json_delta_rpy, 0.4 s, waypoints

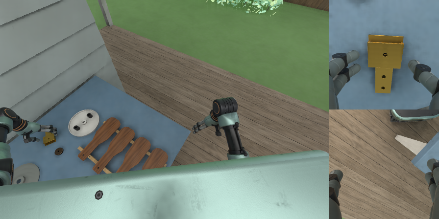R 358 -269 79, 0 0 -100, 0 100 0, 126, tips 0 -75 146, 12 74 147, -12 74 147. L 427 644 32, 0 -1 -100, -37 93 -1, 75, tips 0 47 145, 12 -46 147, -12 -45 146. Base. Camera 119 -5 750, 50 -5 -87, -10 -99 0

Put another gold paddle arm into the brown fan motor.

{"right": {"position": {"x": 0.0, "y": -0.2, "z": 0.3}}, "left": {"position": {"x": -0.3, "y": 0.2, "z": -16.1}, "rotation": {"roll": 0.4, "pitch": -0.1, "yaw": 0.0}, "thumb": {"thumb_x": 0.0, "thumb_y": -0.2, "thumb_z": -0.1}, "index": {"index_x": 0.0, "index_y": -0.7, "index_z": -0.1}, "middle": {"middle_x": 0.0, "middle_y": -0.3, "middle_z": 0.0}}, "base": {"forward": -0.3, "left": 0.0, "turn_left": 0.0}}
